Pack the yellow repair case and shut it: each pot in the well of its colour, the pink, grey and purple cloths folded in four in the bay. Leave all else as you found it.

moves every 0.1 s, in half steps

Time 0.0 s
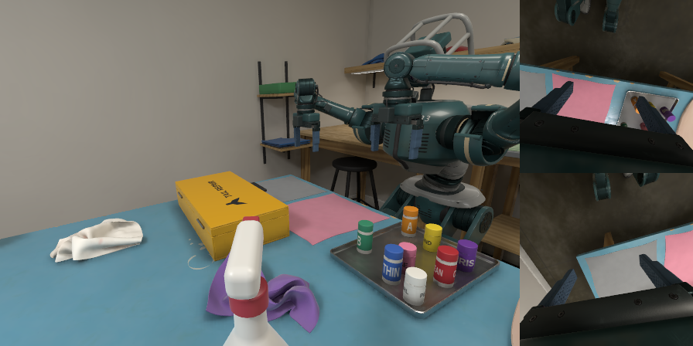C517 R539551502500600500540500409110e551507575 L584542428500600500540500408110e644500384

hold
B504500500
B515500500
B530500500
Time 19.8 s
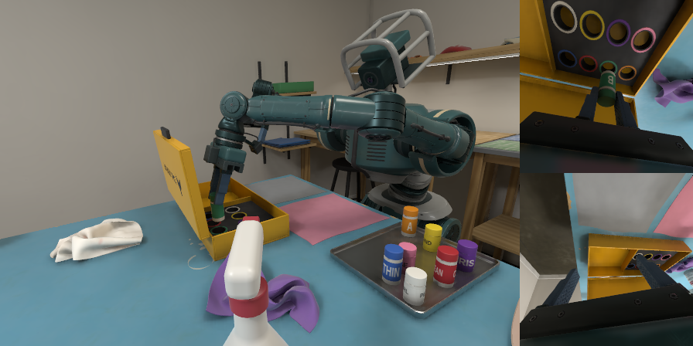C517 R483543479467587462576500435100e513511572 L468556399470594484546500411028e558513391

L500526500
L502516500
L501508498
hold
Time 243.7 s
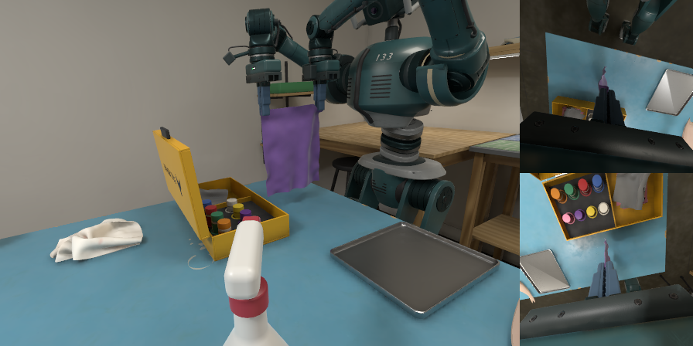C517 R500513436500600500455500589002e511452510 L543513458500600499545500411002e573444390

hold
hold
hold
hold
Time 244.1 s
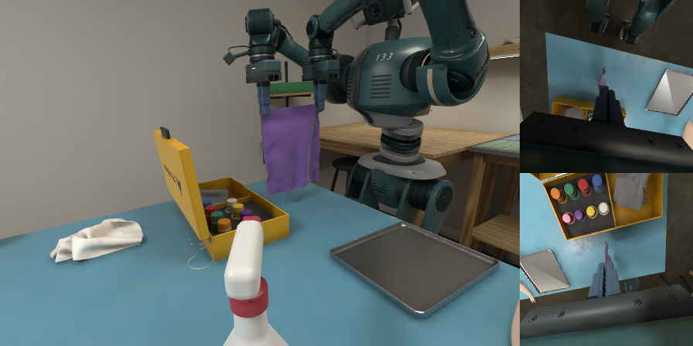C517 R500513436500600500455500589002e511452510 L543513458500600499545500411002e573444390

hold
hold
hold
hold
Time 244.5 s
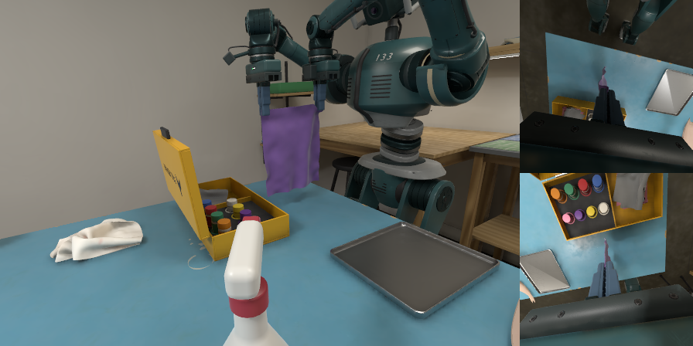C517 R500513436500600500455500589002e511452510 L543513458500600499545500411002e573444390

hold
hold
R500508500 L500508500
R500518500 L502518501e499500502
R500534498 L504532501e495504503
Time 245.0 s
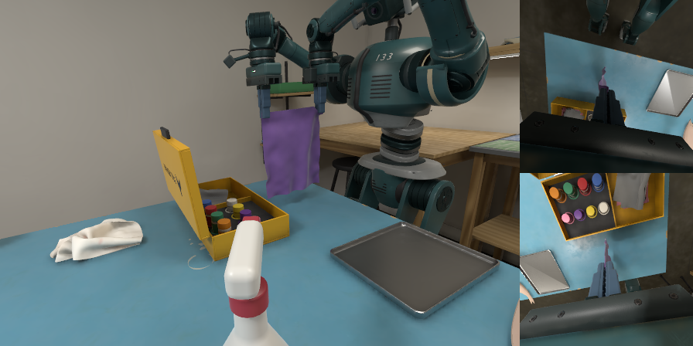C517 R500515436500600500455500589002e511452510 L543516458500600500545500411002e572444390

R499544496 L506542499e490510500
R502546491 L506546492e491514496
R507544486 L509544488e494514491
R511542477 L513542478e500514484
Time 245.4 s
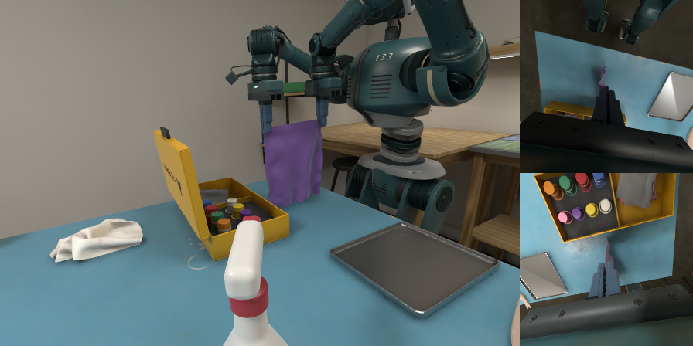C517 R501525434500600500455500589002e510456507 L545525456500600499545500411002e570447390

R514540472 L516542474e505514478
R515538470 L515540470e509514477
R514538470 L515538470
R515536470 L517536469
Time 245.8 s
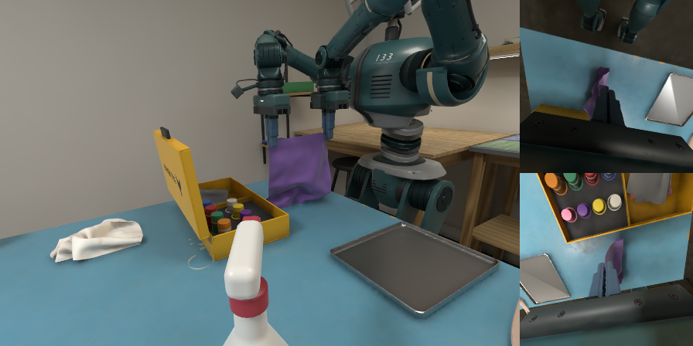C517 R504532428500600500455500589002e510461501 L547533450500600500545500411002e572450385

R515536468 L517536469
R517536467 L517536467
R515534468 L517534467
R515534468 L517534467
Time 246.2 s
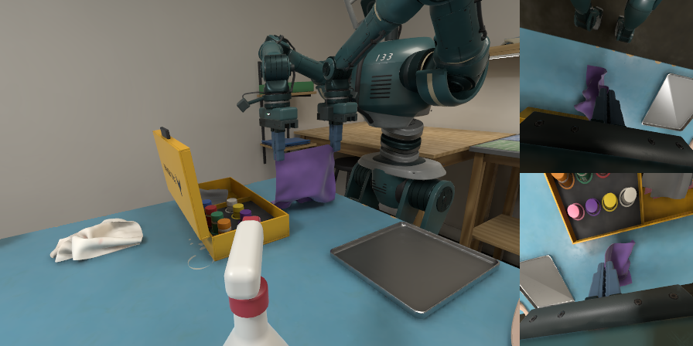C517 R507540421500600500455500589002e512466493 L551541443500600500545500411002e574453379

R517534467 L517534467
R517534467 L517536467e512512481
R515536468 L517536467
R515536468 L517536467
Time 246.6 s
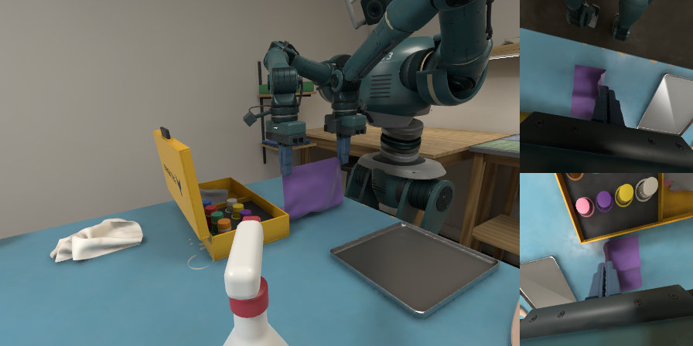C517 R511548414500600500455500589002e515472486 L555548436500600500545500411002e577457374

R515536468 L517536467498500500500
R515536468 L517536467
R515536468 L515536470
R515534468498500500500 L515536468e518534473
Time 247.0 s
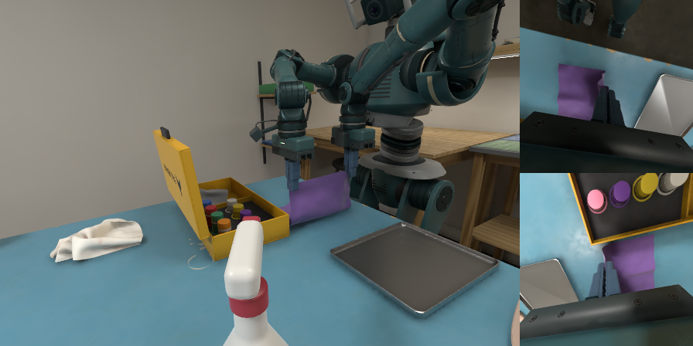C517 R515556406500600500455500589002e520479479 L558557428500600499545500411002e580462369

R515534470e521544475 L517536469e525546465
R513530474 L516530472e527550467
R511526479 L511524477e528548469
R507516484 L507516484e520536479
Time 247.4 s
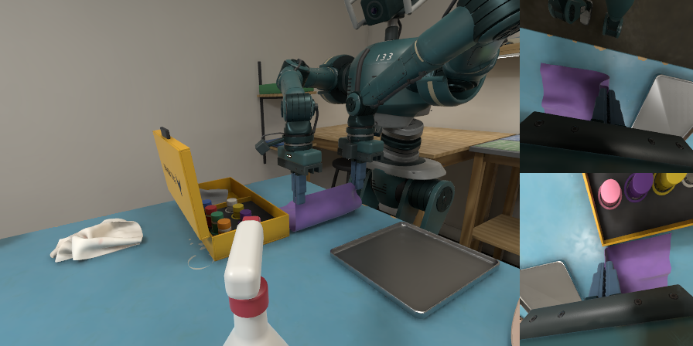C517 R517563401500600500455500589002e524487474 L561563423500600500545500411002e586472362

R504512491e510522491 L506512490e513524487
R501506496 L503506493e507512494
Le502506500
hold
hold
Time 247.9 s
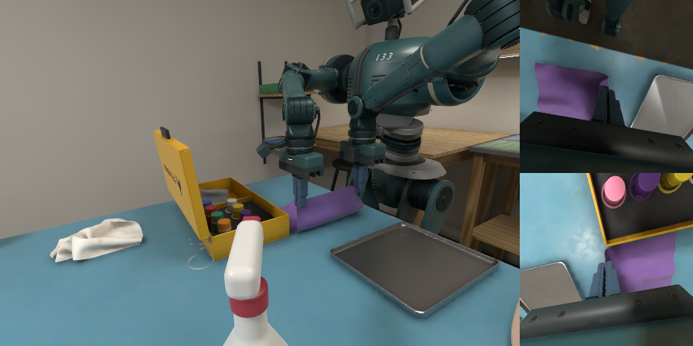C517 R518564400500600500455500589002e526490472 L561564422500600500545500411002e588475360

hold
R497498505498500499500 L497498507497500497500
R493494512493500496500 L493494514493500496500
R487492522486500493500 L487492526486500493500
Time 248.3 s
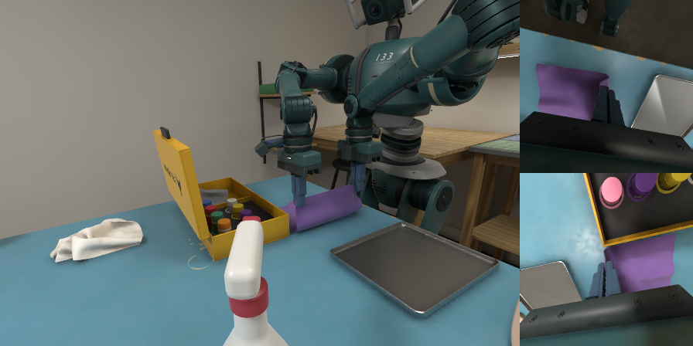C517 R517563402502600496455505589002e523488475 L560563424502600496545495411002e584474362

R482492529481500490500 L485494532481500490500
R483496533481500490500 L483496535481500488500
R483498533481498490500 L483498535481500490500
R483502531481498490500 L483502535484500492500
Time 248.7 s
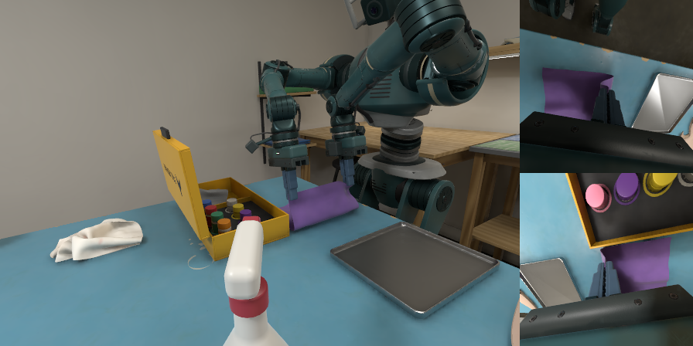C517 R513562409509598482456520587002e511486488 L557563431509598481544479412002e568473375

R483506531481500490500 L483508535484498492500
R483512533484500492500 L483512535484500492500
R483514533484500492500 L485514534486500491500
R485514530486500491500 L485514534486500493500
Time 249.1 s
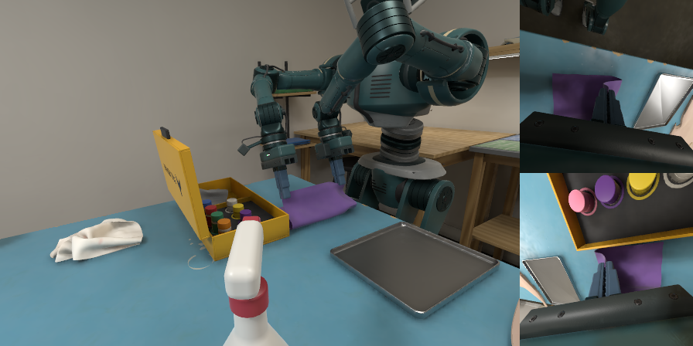C517 R510565416515594470457534584002e504488501 L553565438515594470542466416002e556475389

R484516528486500493500 L485514532488500493500
R484516528488500494500 L485516530488500494500
R484518528488500494500 L486518530488500494500
R484518526488500494500 L486520530490500494500
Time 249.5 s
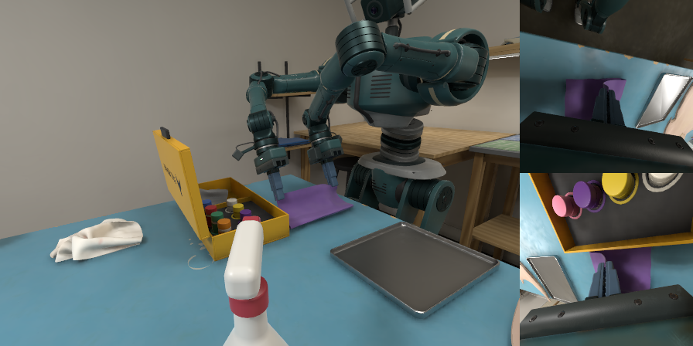C517 R507568422519590462459543581002e500492512 L550569445519590461541457419002e550480401

R484520526490500494500 L486520530490500494500
R486522526493500496500 L488522527493500496500
R486524526493500497500 L488524527495500497500
R486524526493500497500 L487524526495500497500
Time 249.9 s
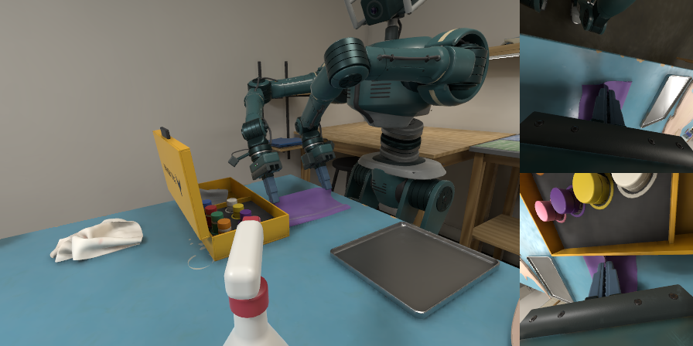C517 R504573428522588457460548578002e498497520 L547574451522587456539451422002e546485411

R485522524 L487522526
R489520521 L489520523498500500500
R492518516498500500500 L492520518498500500500
R493512512e499506506 L493514514e498526509
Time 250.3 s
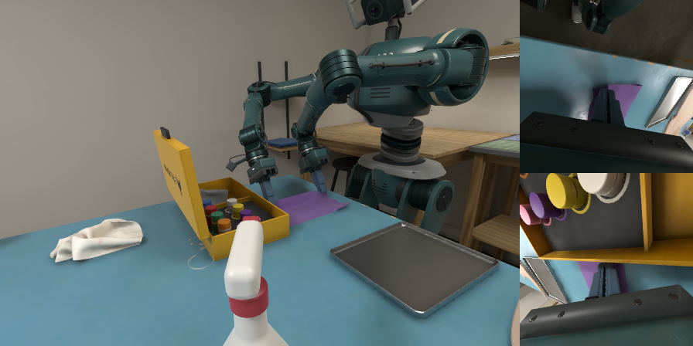C517 R502577432522587455460550577002e498500525 L545578455522586454539449423002e544490417

R494508508e499504506 L496510509e501528498
R497504503
hold
hold
hold
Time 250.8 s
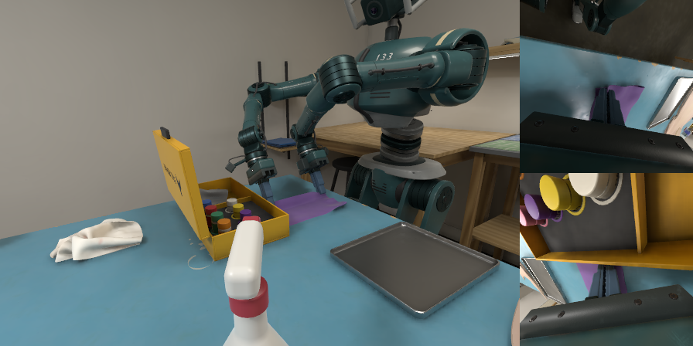C517 R501578433522587455460550577002e498501526 L545579456522586455539450423002e545493417

R500500500500502498518 L500500500500500500518
hold
R500500500500500500500
R500500500
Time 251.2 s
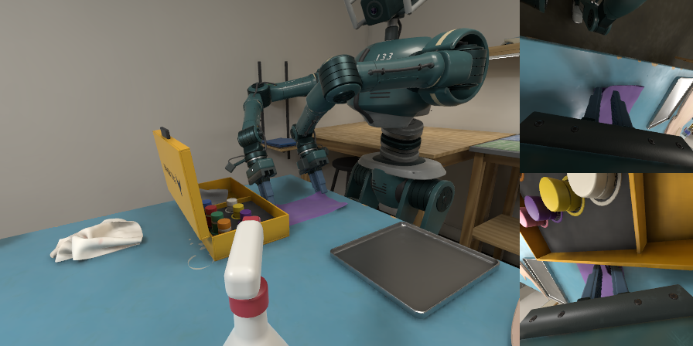C517 R501578433523586455461550577020e498501526 L545579456522586455539449423020e545493417

hold
R499498502 L499498502
R499494504 L497494503
R497490505 L497490505
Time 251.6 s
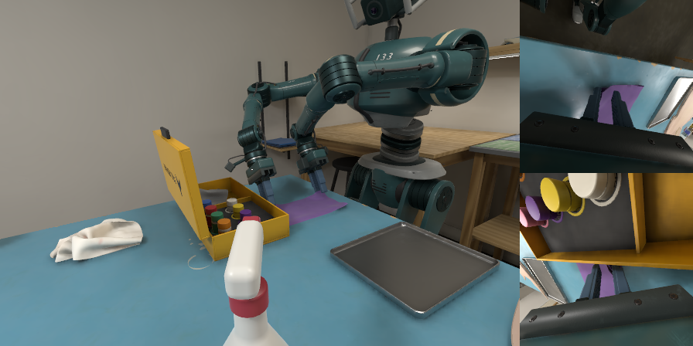C517 R501578433523586455461550577020e498500526 L544578457522586455539450423020e544493417

R497488507 L497488507
R497486507 L497486507
R496484507 L496484507502500500500
R496484507502500501500 L496482507504500501500
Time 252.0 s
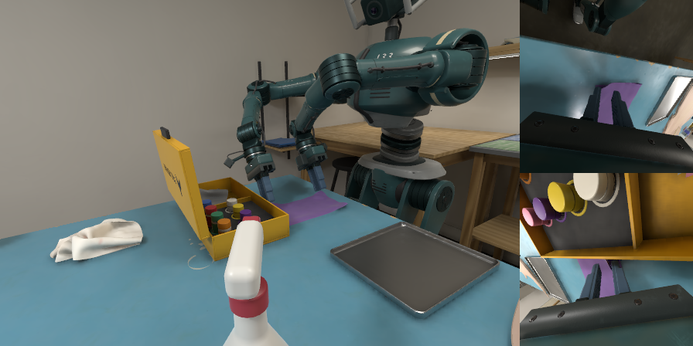C517 R500575434522586455461550577020e497499528 L544576458522586455539450423020e544491418

R496482509507500504500 L494480510509500504500
R494474512514500507500 L493472512514500507500
R493464514516500508500 L493462512519500510500
R493460516519496510500 L497456503524500513500
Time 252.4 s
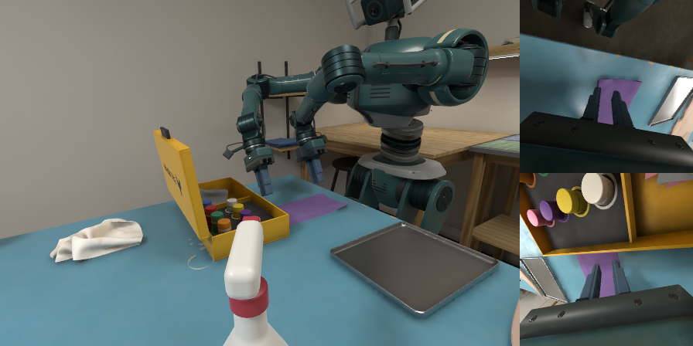C517 R499569437519591462459542581020e497492527 L542569460518591464541460418020e545487413

R497462515519492512500 L502454489526500514500
R500470510517486512500 L512458464528500514500
R504476507515480513500 L522462444528500514500
R507480504515478513500 L527466430528500514500
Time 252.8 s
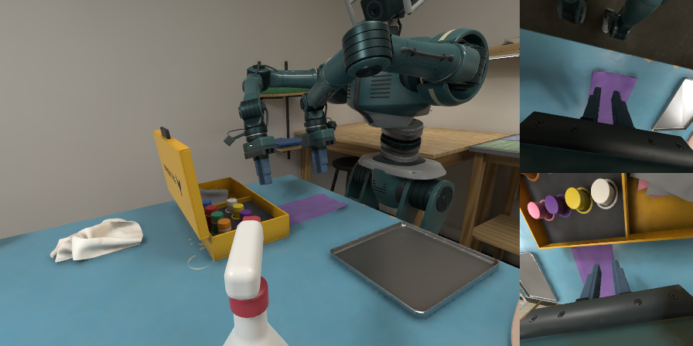C517 R499563440514596474450529582020e498484523 L544561456509598481544479413020e553480393

R507482503513478513540 L528470426528500514500
R507484503513478511500 L531478423521500510500
R507484503513476511500 L532482417512500506500
R509486502511476512500 L531490415e596492426
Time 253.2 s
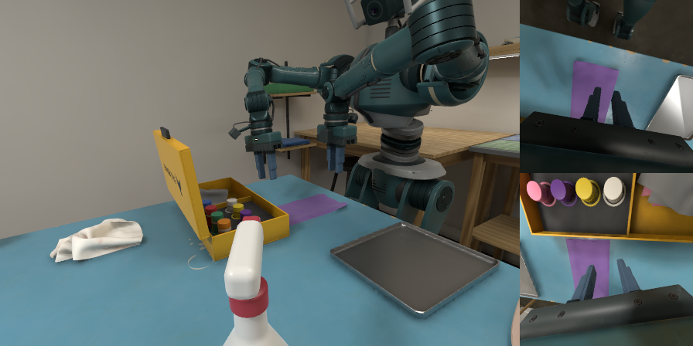C517 R500558440507599487433514573042e499479518 L551554437500600500545500411020e573478369

R511488502509476510500 L533494412e595494441
R513492501508474506500 L532496410e600500446
R516496498505472503500 L532496410e606504453
R518498496502472501500 L528498409
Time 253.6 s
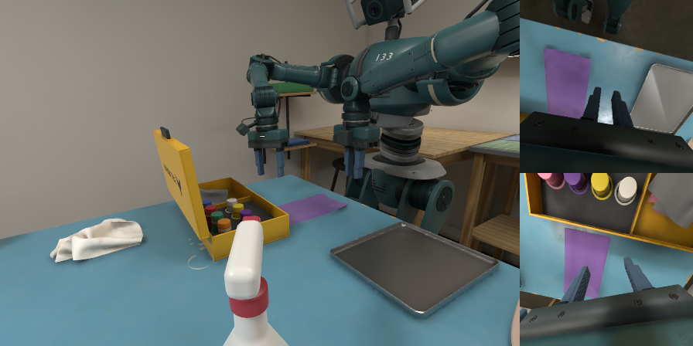C517 R502556440504600493421507561060e500477515 L557553421500600500545500410020e595478356

R516500498500472502500 L524498410
R516500498500472502500 L520498409
R516500498503472503500 L515500408
R518500496503472503500 L510500413
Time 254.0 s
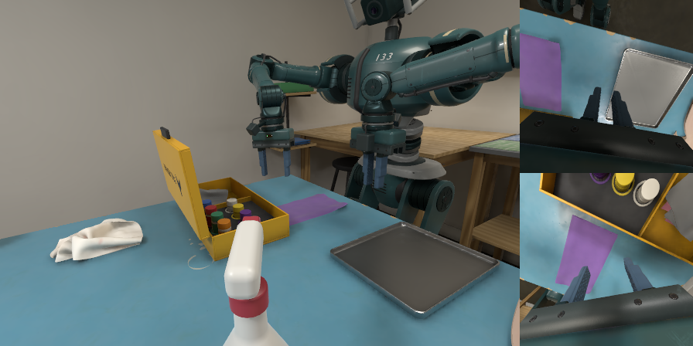C517 R506556440503600495410505543060e501477513 L561553401500600500545500410020e618482351

R518500496502472501500 L508500420
R516502498502472501500 L506500431498500499500
R516502498502472501500 L505500441
R518500498500472502500 L504500454
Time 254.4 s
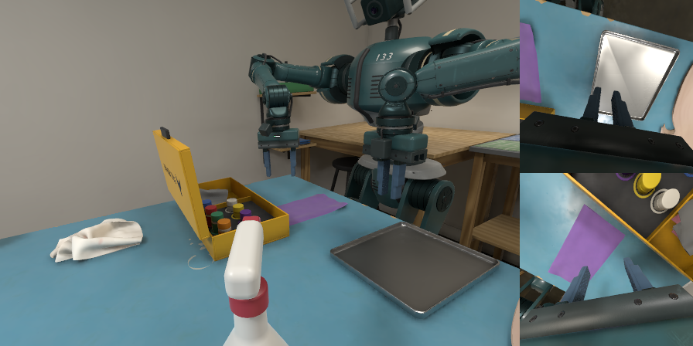C517 R510556439502600498403503523060e501477511 L562553385500600500544500410020e629485351

R518500496500472502500 L503500462
R516500496503472503500 L504500472
R518502496503472503500 L502500483
R520504497500472502500 L500500492
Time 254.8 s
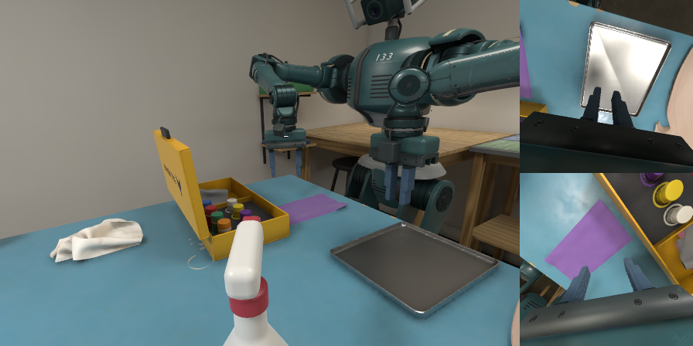C517 R513557438501600499400501502060e502477508 L563553378500600499545500410020e633486352

R524506496500472500500
R525510494500472500500e507498484
R527512494500470500500e507498484 Le498492500
R528514496500472500500e505506485
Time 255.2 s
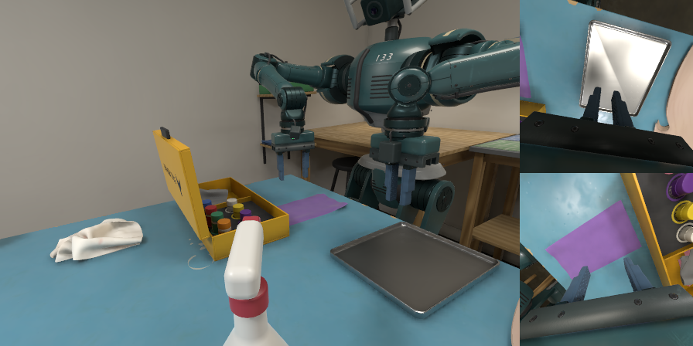C517 R519558437500600500402500478060e503477506 L563553377500600499545499410020e632485352

R528514496500472500500
R523514495500474500500 L500500500
R521510495500478500500
R519508495500482500500
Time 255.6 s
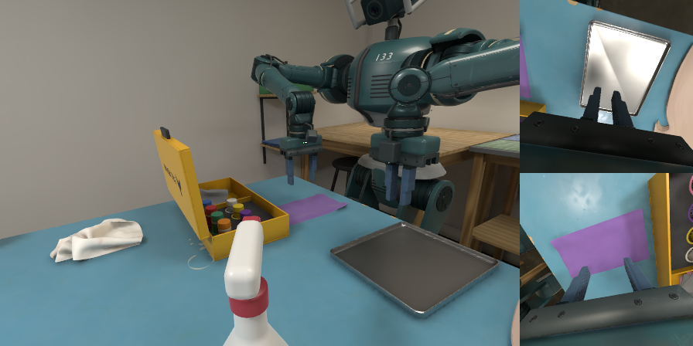C517 R524561436500600500408500461060e504479503 L563553377500600499545499410020e632485352

R516508498500484500500
R512506499500488500500
R508504498500494500500
hold
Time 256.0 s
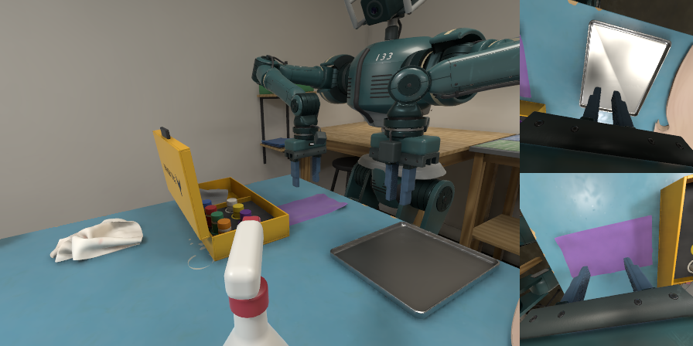C517 R527562435500600500413500451060e504480502 L563553377500600499545499410020e632485352

hold
hold
R500512500
R500526500
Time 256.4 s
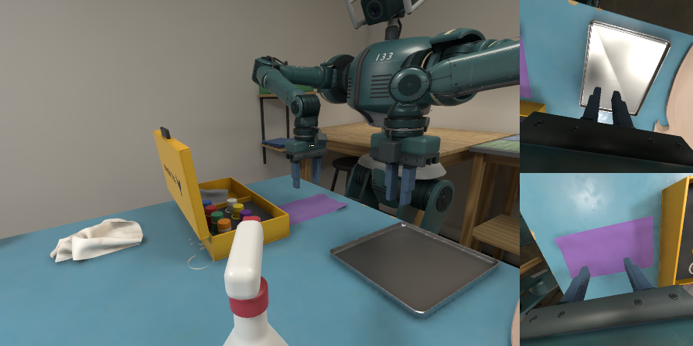C517 R527564435500600500413500452060e504481501 L563553377500600499545499410020e632485352

R502540500500502500500
R501548498
R501554498500502500500
R500554498
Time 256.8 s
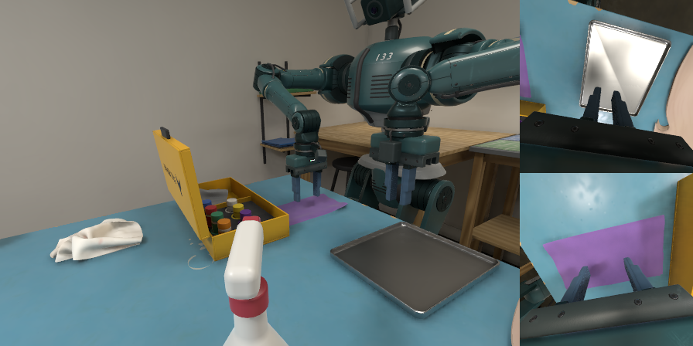C517 R528573435500600500412500453060e505487499 L563553377500600499545499410020e632485352

R501544498500502500500
R500534500
R500522500
R500514500
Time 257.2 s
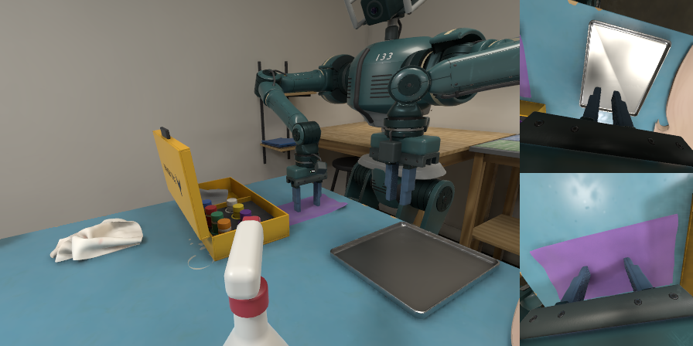C517 R528581435500600500412500453060e505492498 L563553377500600499545499410020e632485352

hold
hold
hold
R500502500500500500494
hold
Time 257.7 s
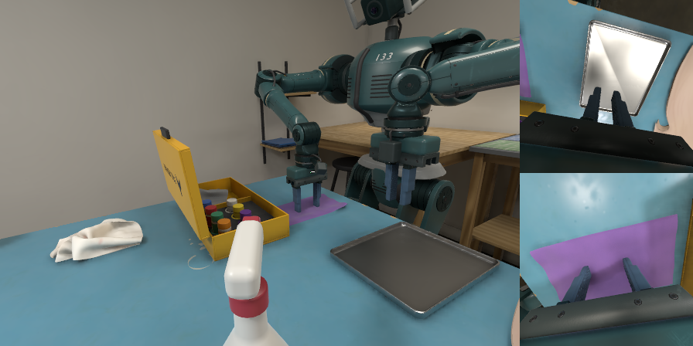C517 R528582435500600500412500453054e505492497 L563553377500600499545499410020e632485352

hold
hold
R500502500500500500493
hold
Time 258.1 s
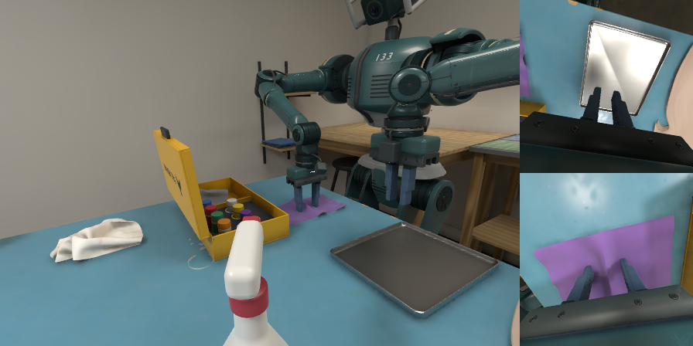C517 R528582435500600500411500453047e505492497 L563553377500600499545499410020e632485352

hold
hold
R500502502500500500494
hold
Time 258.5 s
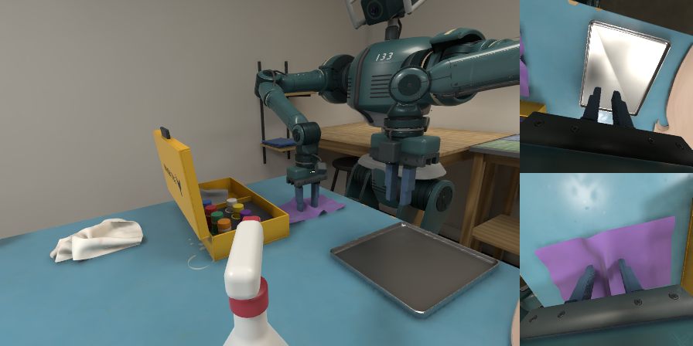C517 R528582435500600500411500453042e505492497 L563553377500600499545499410020e632485352

hold
hold
R500502500500500500494
hold
hold
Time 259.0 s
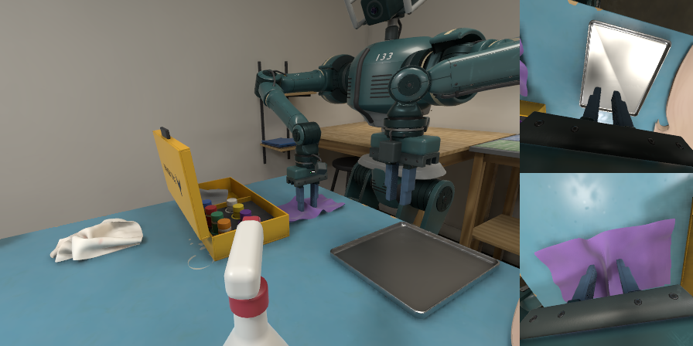C517 R528582435500600500411500454036e505492498 L563553377500600499545499410020e632485352

hold
R500502500500500500494
hold
hold
hold
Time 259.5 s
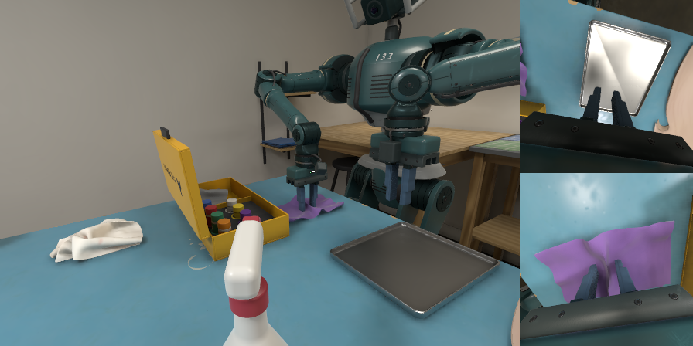C517 R528582435500600500411500454030e505492498 L563553377500600499545499410020e632485352

R500502502500500500494
hold
hold
hold
R498502500500500500493
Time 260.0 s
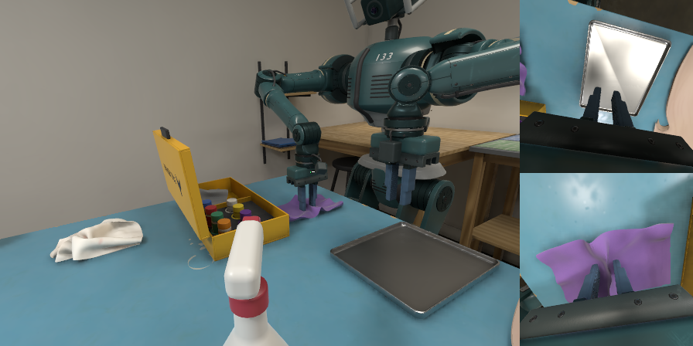C517 R528582435500600499411500454020e505492498 L563553377500600499545499410020e632485352

hold
hold
hold
R500502502502500500494
hold
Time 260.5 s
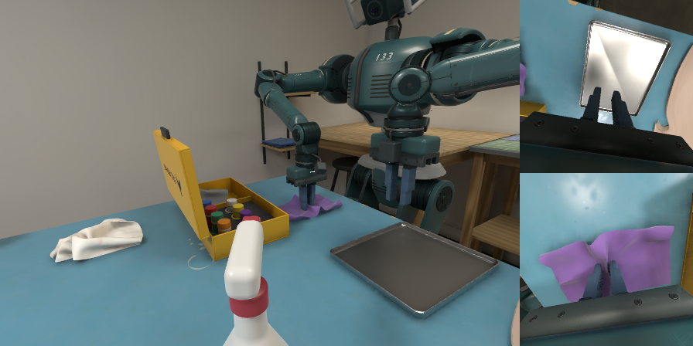C517 R528582435500600500411500454012e505492498 L563553377500600499545499410020e632485352

hold
hold
R500502500500500500494
R500502500500500500494
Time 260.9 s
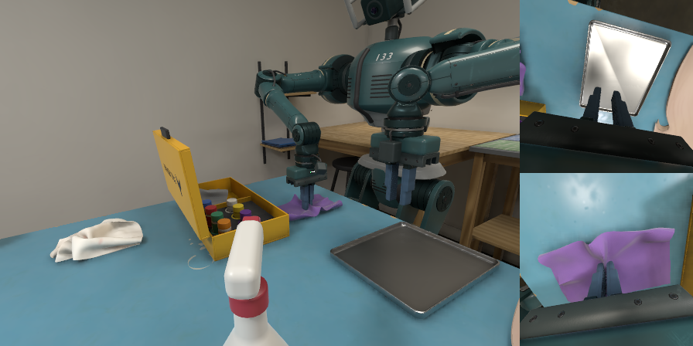C517 R528582435500600500411500454003e505492497 L563553377500600499545499410020e632485352

hold
R500502502500498500495
hold
R500502502500500500500
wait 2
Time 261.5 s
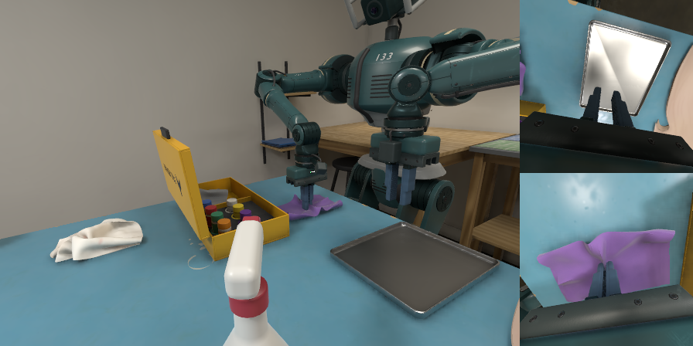C517 R528582435500600500412500453002e505492498 L563553377500600499545499410020e632485352

R500502502500500500512
hold
hold
hold
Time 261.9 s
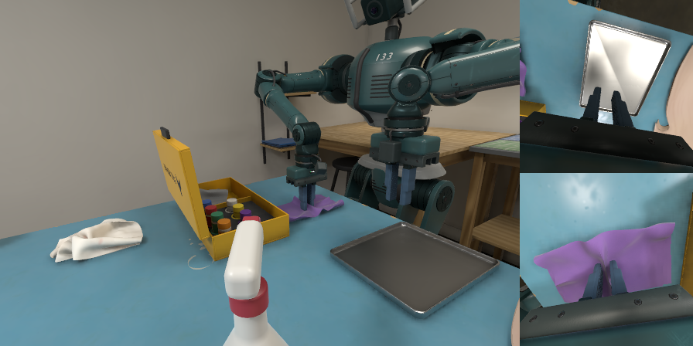C517 R528582435500600499412500453014e505492498 L563553377500600499545499410020e632485352

R500502500502500500510
hold
R502502501
hold
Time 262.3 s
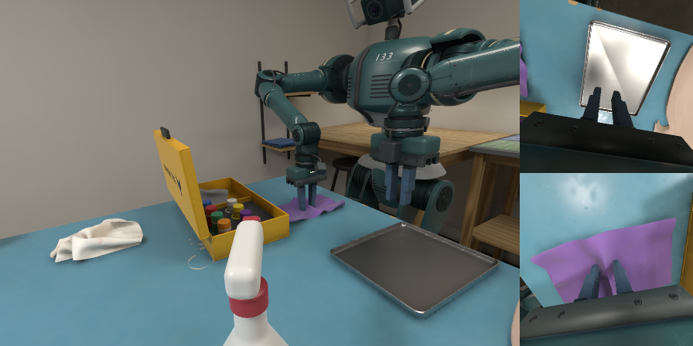C517 R528582435500600500412500453024e505492497 L563553377500600499545499410020e632485352

R502502501500500500510
hold
hold
hold
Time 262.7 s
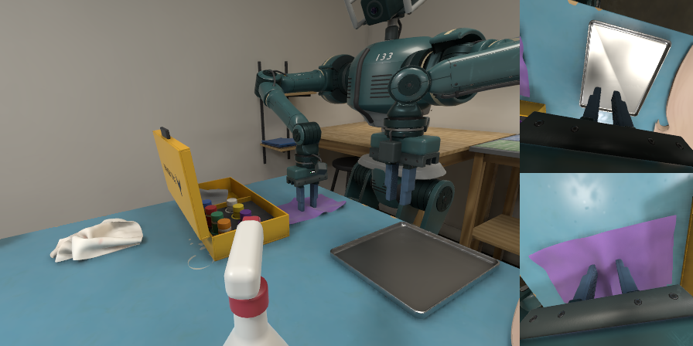C517 R528582435500600500412500453033e505492497 L563553377500600499545499410020e632485352

R500502502500500500511
hold
hold
hold
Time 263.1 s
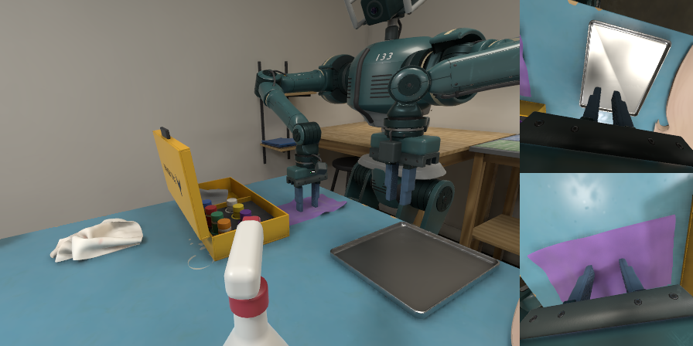C517 R528582435500600500412500453044e505492497 L563553377500600499545499410020e632485352

R500502500500500500510
hold
hold
hold
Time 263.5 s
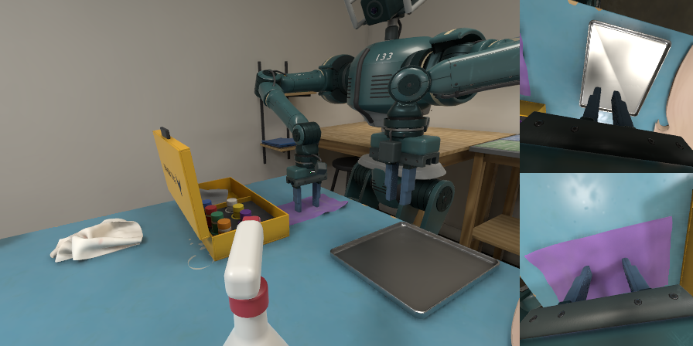C517 R528582435500600500412500453054e505492497 L563553377500600499545499410020e632485352

R502502501500500500508
hold
R500502502
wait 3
R500496502
